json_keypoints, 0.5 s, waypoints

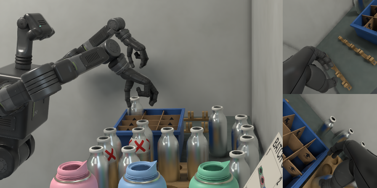R 541 -136 1004, 1 0 -100, 96 27 1, 64, tips 15 7 125, 24 86 125, 6 86 125, -10 40 66, -21 39 59. L 449 441 1053, 0 0 -100, -96 26 0, 26, tips 15 -27 124, 21 -68 126, 4 -67 125, -9 -33 67, -20 -33 62. Base. Camera 778 -1748 1384, -14 97 -21, 99 13 -5
{"right": {"points": [539.3, -135.5, 1124.4, 500.5, -147.4, 1003.9, 581.1, -124.7, 1004.8], "thumb": [15.0, 7.4, 124.6], "index": [23.9, 86.0, 125.4], "middle": [6.3, 86.2, 125.2], "ring": [-9.7, 40.2, 65.7], "little": [-21.4, 39.3, 59.2]}, "left": {"points": [449.5, 441.1, 1173.4, 427.4, 446.6, 1053.3, 471.5, 434.6, 1053.4], "thumb": [15.0, -26.7, 124.1], "index": [20.8, -67.5, 125.6], "middle": [4.3, -67.1, 124.9], "ring": [-9.0, -32.7, 66.9], "little": [-19.8, -33.4, 62.2]}, "base": [0.0, 0.0, 0.000]}

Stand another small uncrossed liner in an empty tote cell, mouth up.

{"right": {"points": [558.6, -218.8, 1116.3, 517.5, -223.9, 996.1, 600.9, -213.0, 996.5], "thumb": [14.9, 7.1, 124.8], "index": [24.1, 85.7, 125.5], "middle": [6.3, 86.4, 125.2], "ring": [-9.7, 40.1, 65.7], "little": [-21.1, 39.3, 58.5]}, "left": {"points": [449.5, 440.8, 1173.7, 427.7, 446.2, 1053.7, 471.3, 434.4, 1053.7], "thumb": [15.7, -27.5, 123.6], "index": [20.8, -67.7, 125.6], "middle": [4.4, -66.4, 124.2], "ring": [-9.5, -33.0, 67.5], "little": [-19.9, -33.8, 62.6]}, "base": [-0.1, 0.0, 0.000]}
